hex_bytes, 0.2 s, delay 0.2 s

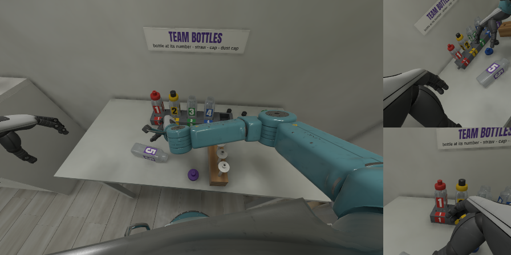R -148 440 333, -66 74 15, 24 1 97, 81, tips 15 -2 125, 21 94 126, 4 95 126. L -428 329 198, 0 100 0, -26 0 -96, 85, tips 15 3 124, 21 -97 125, 4 -97 125. Base. Camera 622, 0 78 62, 100 0 0

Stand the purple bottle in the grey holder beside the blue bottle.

7497499DE7E280082626E8008008008008008008008008008008008008008008001EA800800800800800800800800800800800800
